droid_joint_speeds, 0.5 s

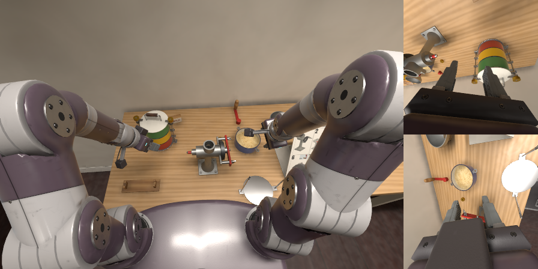R joints 14 6 4 145 -11 1 79, 368 -267 296, 40 -10 -91, -91 -16 -38, 48. L joints 10 -7 38 122 66 18 -104, 383 182 267, 36 -23 -91, 54 84 0, 54. Torso joints 897. Base. Head -3 56. Camera 11 -3 862, 56 -3 -83, -5 -100 0

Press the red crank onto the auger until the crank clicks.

[0.00, 0.00, 0.00, 0.00, 0.00, 0.00, 0.00, 0.49, 0.00, -0.01, 0.00, 0.01, 0.00, 0.00, 0.00, 0.43, 0.000, 0.081, -0.009, -0.352, 0.00, 0.00]
